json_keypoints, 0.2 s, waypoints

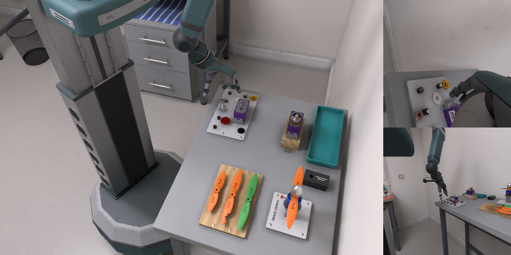R 321 217 60, 13 -14 -98, 59 81 -4, 71, tips 16 -12 123, 15 105 124, 6 44 74. Base. Camera 869 -433 844, -49 45 -75, 72 69 -6
{"arm": {"points": [305.3, 234.3, 177.8, 293.7, 180.2, 62.0, 347.3, 253.9, 58.1], "thumb": [15.6, -11.7, 123.0], "index": [15.2, 105.4, 123.8], "middle": [6.1, 43.7, 74.4]}, "base": [0.0, 0.0, 0.000]}

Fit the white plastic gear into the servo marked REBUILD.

{"arm": {"points": [304.9, 234.0, 164.2, 294.8, 178.4, 48.9, 347.5, 252.6, 44.5], "thumb": [15.4, -12.1, 122.7], "index": [15.3, 105.3, 123.9], "middle": [6.1, 43.9, 74.8]}}
